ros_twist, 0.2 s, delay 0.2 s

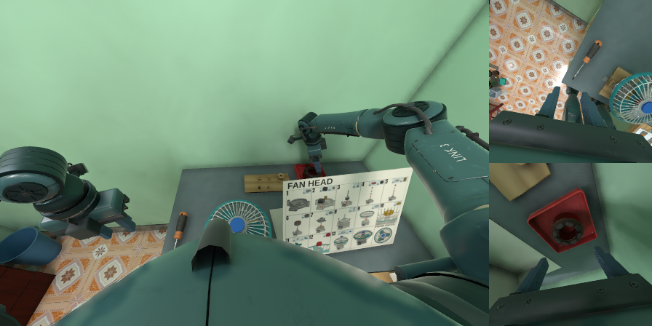R 548 -399 901, -13 -41 -90, 95 -32 1, 88. L 286 258 1047, 0 0 -100, 18 -98 0, 40. Base. Head -8 48. Camera 107 -11 1432, 66 -9 -74, -14 -99 0

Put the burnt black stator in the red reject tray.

right_twist: {linear: {x: 0.000, y: 0.000, z: 0.000}, angular: {x: 0.00, y: 0.00, z: 0.00}}
right_gripper: {position: 0.088}
left_twist: {linear: {x: 0.000, y: 0.000, z: 0.000}, angular: {x: 0.00, y: 0.00, z: 0.00}}
left_gripper: {position: 0.040}
cmd_vel: {linear: {x: 0.000, y: 0.000}, angular: {z: 0.00}}
head: {pan: 0.00, tilt: 0.00}
